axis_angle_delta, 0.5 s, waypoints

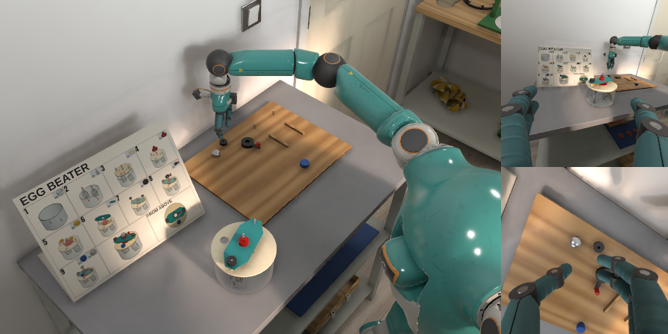R 497 -581 109, 0 1 -100, -29 -96 -1, 35, tips 0 -26 145, 12 25 147, -12 25 146. L 453 196 198, 36 -93 -7, -93 -37 0, 126, tips 0 75 145, 12 -74 147, -12 -74 147. Base. Camera 574 609 1170, -9 -69 -72, -99 14 0

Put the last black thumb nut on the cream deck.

right position: -0.2 -3.0 -4.6; rotation: -0.09 -0.03 1.00 8.3; gripper: 3.4; thumb: 0.0 0.0 0.0; index: 0.0 0.0 0.0; middle: 0.0 0.0 0.0
left position: 0.0 0.0 0.0
